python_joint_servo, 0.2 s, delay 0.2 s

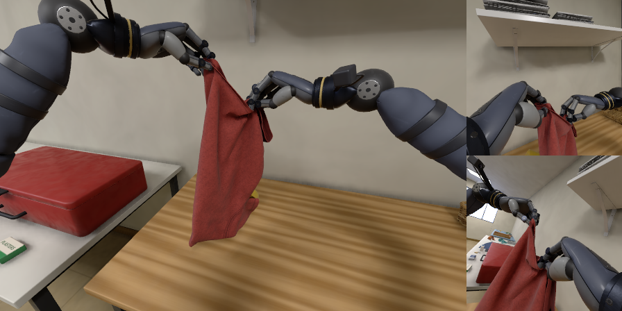R joints 105 48 -72 94 111 -33 10, 588 -73 458, 28 71 -64, 58 41 70, 0, tips 14 60 116, 22 46 121, 3 62 127, -13 50 122, -27 53 109. L joints 104 30 -51 78 98 -56 30, 584 24 546, 12 -77 -63, -74 35 -57, 0, tips 13 -51 119, 19 -60 125, 3 -59 125, -13 -53 122, -28 -55 110. Torso joints 591. Base. Head -3 24. Camera 143 -5 537, 91 -5 -41, -5 -100 0
right.servo_j([1.829, 0.846, -1.259, 1.636, 1.946, -0.581, 0.177])
right.gripper.move(0.000)
right.move_thumb(0.014, 0.060, 0.116)
right.move_index(0.022, 0.046, 0.121)
right.move_middle(0.003, 0.062, 0.127)
right.move_ring(-0.013, 0.050, 0.122)
right.move_little(-0.027, 0.053, 0.109)
left.servo_j([1.814, 0.527, -0.898, 1.360, 1.704, -0.972, 0.527])
left.gripper.move(0.000)
left.move_thumb(0.013, -0.051, 0.119)
left.move_index(0.019, -0.060, 0.125)
left.move_middle(0.003, -0.059, 0.125)
left.move_ring(-0.013, -0.053, 0.122)
left.move_little(-0.028, -0.055, 0.110)
torso.move(0.591)
base.move(0.000, 0.000, 0.000)
head.move(-0.052, 0.420)

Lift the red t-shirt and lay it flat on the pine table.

right.servo_j([1.828, 0.846, -1.260, 1.636, 1.945, -0.582, 0.177])
right.move_thumb(0.019, 0.075, 0.105)
right.move_index(0.019, 0.035, 0.116)
right.move_middle(0.005, 0.045, 0.120)
left.servo_j([1.815, 0.528, -0.898, 1.362, 1.704, -0.973, 0.528])
left.move_thumb(0.020, -0.076, 0.104)
left.move_index(0.020, -0.037, 0.115)
left.move_middle(0.005, -0.047, 0.120)
left.move_little(-0.028, -0.056, 0.110)
base.move(0.000, 0.000, 0.001)
head.move(-0.052, 0.422)
